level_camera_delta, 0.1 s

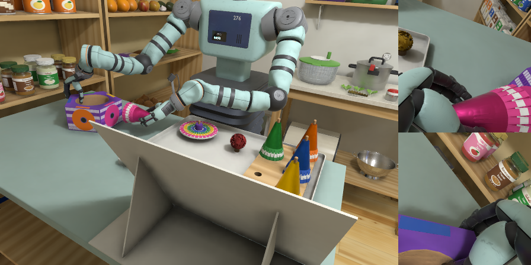R -463 393 996, 0 100 0, -93 0 36, 35, tips 13 11 104, 18 58 105, 3 59 105. L -170 398 890, -77 45 45, 32 -35 88, 36, tips 12 -13 104, 18 -63 105, 3 -62 105. Base. Camera 470, 3 45 89, 100 -6 0

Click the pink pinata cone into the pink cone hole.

R499501500500500500485t501506500i499496500m500498499 L480518507501500501485t501493499i500504500m500502499 B500500500
